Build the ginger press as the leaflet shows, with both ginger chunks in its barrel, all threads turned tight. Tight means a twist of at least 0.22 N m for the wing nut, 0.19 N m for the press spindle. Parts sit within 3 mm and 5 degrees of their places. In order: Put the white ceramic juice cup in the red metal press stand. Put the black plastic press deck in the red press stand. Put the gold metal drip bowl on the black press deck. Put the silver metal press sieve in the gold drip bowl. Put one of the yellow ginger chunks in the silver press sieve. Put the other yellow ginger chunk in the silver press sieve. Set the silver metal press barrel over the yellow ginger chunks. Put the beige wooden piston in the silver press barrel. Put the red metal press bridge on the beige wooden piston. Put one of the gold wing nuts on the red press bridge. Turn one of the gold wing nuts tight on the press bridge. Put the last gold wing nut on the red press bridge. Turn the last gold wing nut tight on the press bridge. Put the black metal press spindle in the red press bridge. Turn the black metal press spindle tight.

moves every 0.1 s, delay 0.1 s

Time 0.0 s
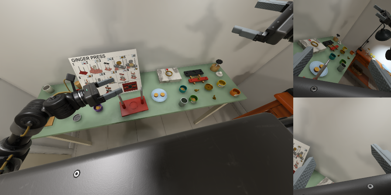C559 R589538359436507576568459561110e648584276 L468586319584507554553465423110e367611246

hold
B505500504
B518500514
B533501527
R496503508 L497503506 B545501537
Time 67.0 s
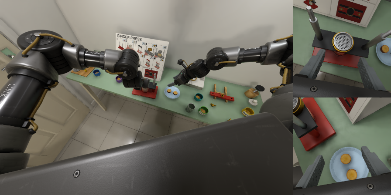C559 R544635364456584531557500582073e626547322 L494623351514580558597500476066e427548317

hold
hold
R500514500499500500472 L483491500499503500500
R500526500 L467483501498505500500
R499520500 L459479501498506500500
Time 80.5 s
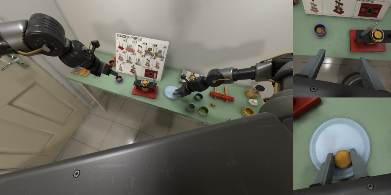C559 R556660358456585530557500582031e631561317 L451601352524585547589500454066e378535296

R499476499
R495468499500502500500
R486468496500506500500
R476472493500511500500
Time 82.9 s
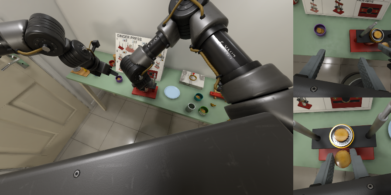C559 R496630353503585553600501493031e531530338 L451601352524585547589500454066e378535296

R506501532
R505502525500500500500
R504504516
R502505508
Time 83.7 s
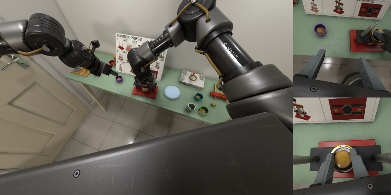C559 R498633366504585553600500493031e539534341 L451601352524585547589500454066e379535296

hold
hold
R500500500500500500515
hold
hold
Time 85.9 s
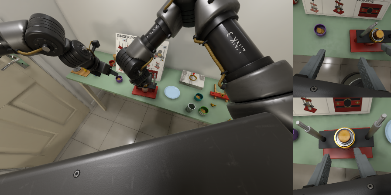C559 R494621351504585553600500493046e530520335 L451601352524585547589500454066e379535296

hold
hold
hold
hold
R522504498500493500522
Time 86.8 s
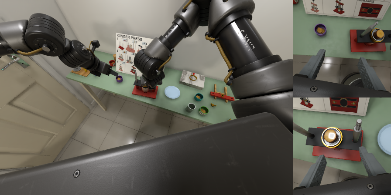C559 R509623350495585552599500510068e546521340 L451601352524585547589500454066e379535296

R551510493499483500500e597530505
R551509494500482499500e613537492
R553510494500482500500e621541473
R553511493499483500500e617538453
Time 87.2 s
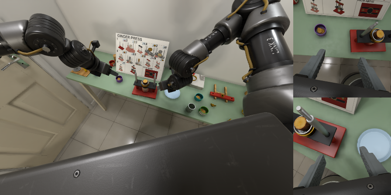C559 R531628347482586548593499536068e587532342 L451601352524585547589500454066e379536296

R553510492499482500500e610536435
R550509487500481500500e594531425
R548509482500481500500e574523422
R544509475500482500500e556516425
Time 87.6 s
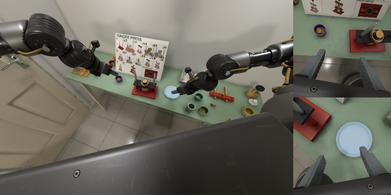C559 R553633343470586541581500559068e631547317 L451601352524585547589500454066e378536296

R540509468500483500500e543512428
R535509460499484500500e532509433
R529508459499486500500e524506439
R516505473500491500500
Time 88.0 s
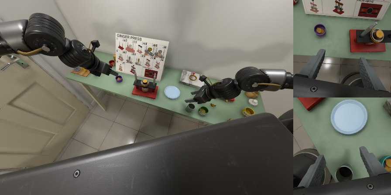C559 R570636330461587532564500577068e651553286 L451601352524585547589500454066e378535296

R505502490
hold
hold
hold
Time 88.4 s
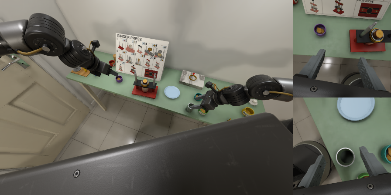C559 R575638323459586529557500582068e655554277 L451601352524585547589500454066e378535296

hold
R501500499
R502501500
hold
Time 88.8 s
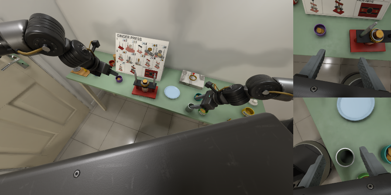C559 R575638323459587529557500582068e655554277 L451601352524585547589500454066e378535296

hold
hold
R500515500
R500531500
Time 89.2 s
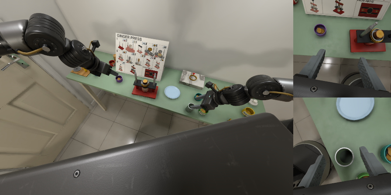C559 R575638323459587529557500582068e655554276 L451601352524585547589500454066e378535296

R501535500
R501531500
R501521500
R500511499e498505503
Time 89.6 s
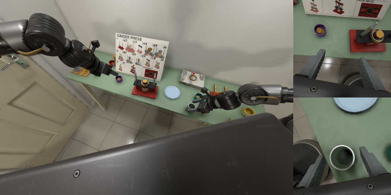C559 R575651323459587528557500582068e653556283 L451601352524585547589500454066e378535296

hold
hold
hold
hold
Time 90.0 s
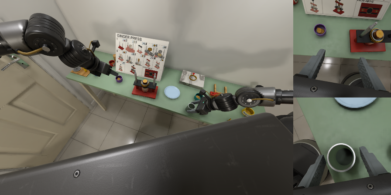C559 R575654323459587529557500582068e652557284 L451601352524585547589500454066e378535296

R500500500
hold
hold
R499500501
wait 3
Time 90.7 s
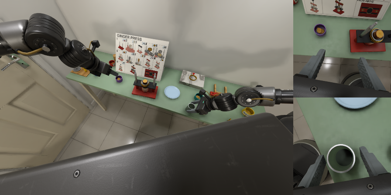C559 R575654324459587529557500582068e652557285 L451601352524585547589500454066e378535296

R500500499500500500466
hold
hold
hold
hold
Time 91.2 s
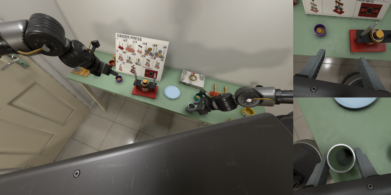C559 R575654323459587529557500582046e652557285 L451601352524585547589500454066e378535296

hold
R500492500
R499477501
R492469507500502500500
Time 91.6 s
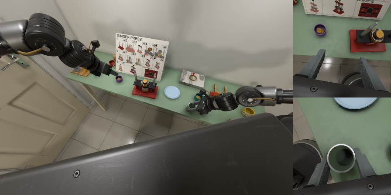C559 R575652323459587528557500582045e652557284 L451601352524585547589500454066e378535296

R481471515500506500500
R471481525500509500500
R463492532500511500500
R460498536500512500500
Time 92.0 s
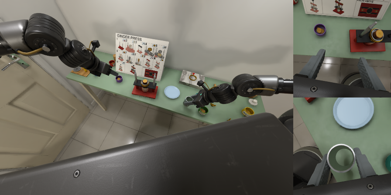C559 R566642331462587532565500576045e650555290 L451601352524585547589500454066e378535297

R459499536500512500500
R459498533500513500500
R458498530501514500500e445495557
R456497521501513500500
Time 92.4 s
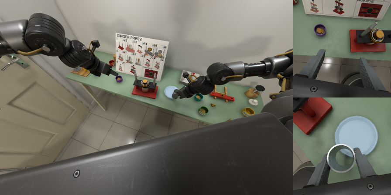C559 R549642346469587539578500562045e632556316 L451601352524585547589500454066e378535296

R453495505500513499500
R453493488499512499500
R455490477500511500500e402478540
R457485479500512500500e393469530
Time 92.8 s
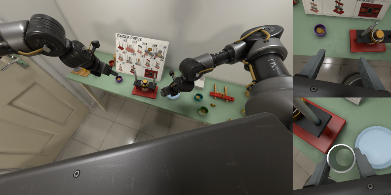C559 R526639344477587544589501545045e591550342 L451601352524585547589500454066e378535296

R458479491500513499500e398461514
R458475503500515499500e412454501
R461473513500515499500e432454491
R462471520500515500500e452462488
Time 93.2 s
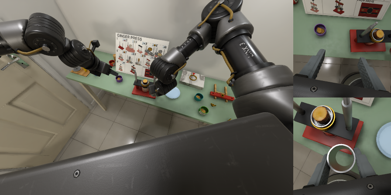C559 R511631344486587548596500529045e560537345 L451601352524585547589500454066e379536296

R463471521500515500500e462470487
R472478516500511500500e471476488
R485489507
hold
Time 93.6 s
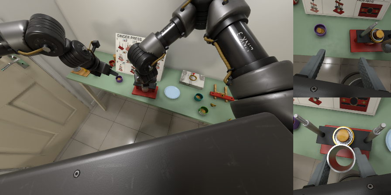C559 R497621352495587549599500511045e542523340 L451601352524585547589500454066e379536296

hold
hold
hold
R501499518
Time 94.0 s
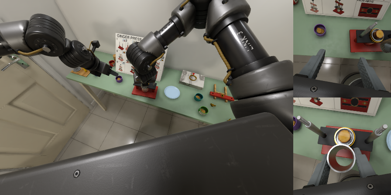C559 R496621352495587549599500511045e541522339 L451601352524585547589500454066e378536296

R502499534
R504501533
R503502522
R502504512
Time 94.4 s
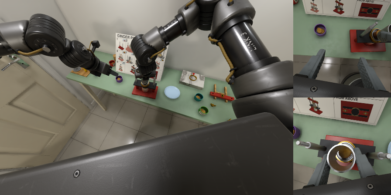C559 R497621363495587549599500511045e547524341 L451602352524585547589500454066e378536296

R500506505
R499509502
R500512500
R501513500
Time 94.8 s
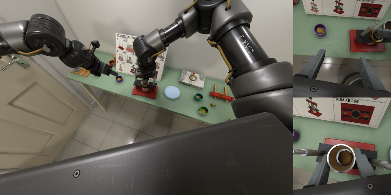C559 R498625366495587549599500511045e549527342 L451601352524585547589500454066e379536296

R501512500e497508501
R500509499e496505500
R499507499
hold
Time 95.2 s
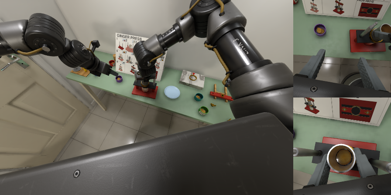C559 R497629365495587549599500511045e547531343 L451601352524585547589500454066e378535296

hold
hold
R501500500500501500513
hold
R500500500500500500500
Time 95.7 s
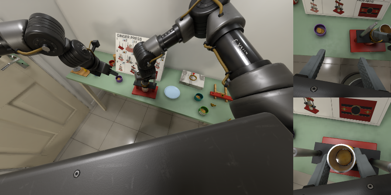C559 R498630366495587550599500510045e547531343 L451601352524585547589500454066e379535296

hold
R500499499
R499494495
R497488490
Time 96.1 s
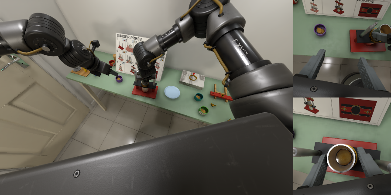C559 R497629365495587550599500510058e547531343 L451601352524585547589500454066e378535296

R495483482
R494480476
R493478472
R493479472
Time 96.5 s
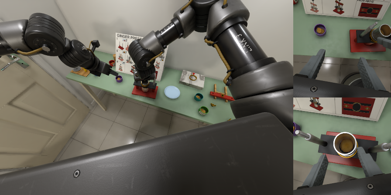C559 R495622357495587550599500511058e544525341 L451601352524585547589500454066e379535296

R496487482
hold
hold
hold
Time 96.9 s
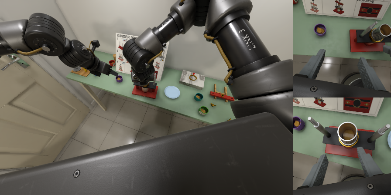C559 R494617351495587550599500510058e540520338 L451601352524585547589500454066e379535296

R500500500
hold
R499499499
R499499499
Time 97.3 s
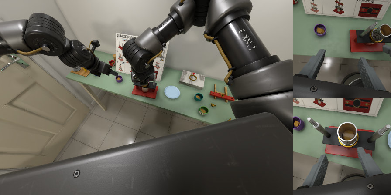C559 R494617351495587550599500510058e540520338 L451601352524585547589500454066e379535296

hold
hold
hold
R500481500e500475491
R500461500e504455483
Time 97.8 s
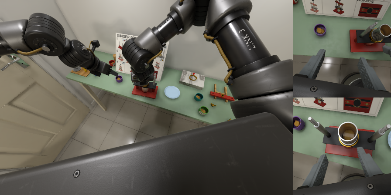C559 R494617351495587550599500511058e540520338 L451601352524585547589500454066e379535296

R500452499e510455482
R500453498e514464484
R500454500e516467484
R501457501
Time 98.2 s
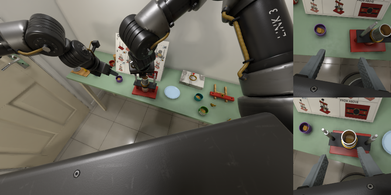C559 R494599351495587550599500511058e543503331 L451601352524585547589500454066e379536297

R501472501
hold
hold
hold
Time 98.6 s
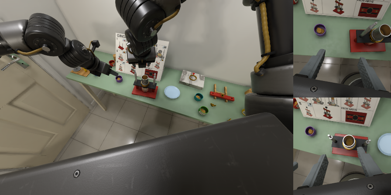C559 R494587351495587550599500511058e548495327 L451601352524585547589500454066e378535296

hold
hold
hold
R501500500
hold
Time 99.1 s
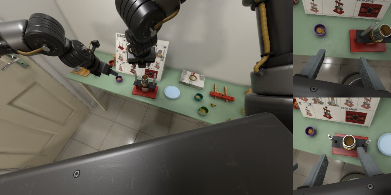C559 R494587351495587550599500510058e547495327 L451601352524585547589500454066e378535296

hold
hold
R500500500
B503500506
B508500518
